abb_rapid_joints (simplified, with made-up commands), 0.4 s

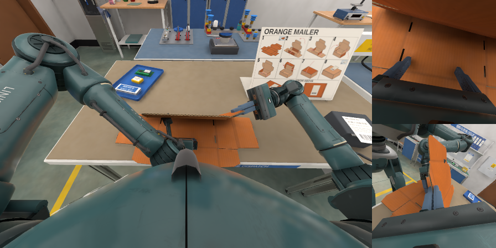R joints 30 42 -23 91 133 -95 -117, 394 -164 934, -35 93 -12, 68 34 65, 2. L joints 95 11 -122 133 38 -89 130, 355 32 819, 65 -3 -76, -5 -100 0, 110. Torso joints 320. Base. Head 0 52. Camera 104 0 1241, 62 0 -79, 0 -100 0
T_ROB_R: MoveAbsJ [29.8,42.3,-22.9,90.7,132.6,-94.6,-117.4], v10, fine, tool0;
T_ROB_R: g_MoveTo 1.8;
T_ROB_L: MoveAbsJ [95.0,10.5,-121.8,132.8,38.0,-89.3,130.5], v10, fine, tool0;
T_ROB_L: g_MoveTo 110.0;
Set_torso [320.2];
Set_base [0.0,0.0,0.0];
Set_head [0.1,52.0];

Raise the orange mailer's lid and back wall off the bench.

T_ROB_R: MoveAbsJ [37.8,37.8,-26.8,79.4,137.1,-98.8,-105.5], v150, fine, tool0;
T_ROB_R: g_MoveTo 0.0;
T_ROB_L: MoveAbsJ [94.3,10.9,-122.0,131.8,38.1,-88.2,130.8], v10, fine, tool0;
Set_base [0.0,0.1,0.0];
